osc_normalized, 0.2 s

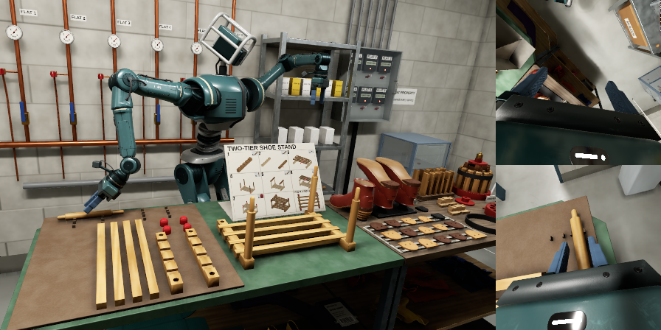R -23 -695 52, -41 -57 -71, -81 58 0, 37. L 390 334 417, 0 0 -100, 0 100 0, 110. Base. Camera 1024 -1352 578, -50 82 -28, 84 53 7

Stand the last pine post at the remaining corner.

[0.000, -0.002, -0.094, 0.000, 0.000, 0.000, 0.33, 0.000, 0.000, 0.000, 0.000, 0.000, 0.000, -1.00, 0.000, 0.000, 0.000]
